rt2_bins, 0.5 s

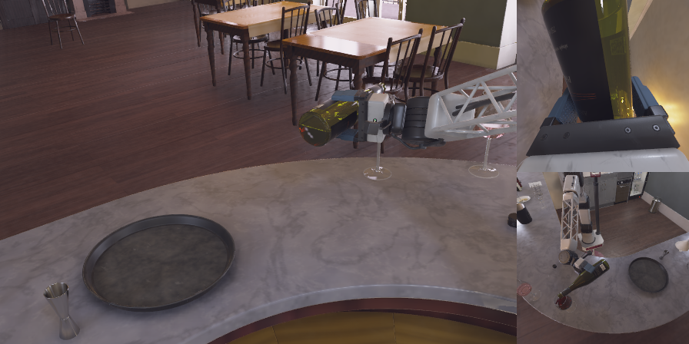R 893 -154 1299, 82 58 -1, -1 2 100, 79. Camera 76 517 1709, 78 -43 -46, -51 -86 -6

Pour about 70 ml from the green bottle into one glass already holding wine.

0 128 128 129 129 127 128 68
